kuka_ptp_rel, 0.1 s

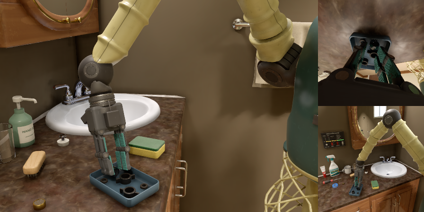R joints 143 3 -11 108 37 -45 52, 709 -251 44, 1 36 -93, -100 2 0, 31. Torso joints 507. Camera 1003 316 397, -57 -76 -31, -80 60 1

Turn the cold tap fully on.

PTP_REL {A1 1.32, A2 -0.61, A3 -0.71, A4 0.25, A5 -0.65, A6 -0.95, A7 0.58}
GRIP(26.4)
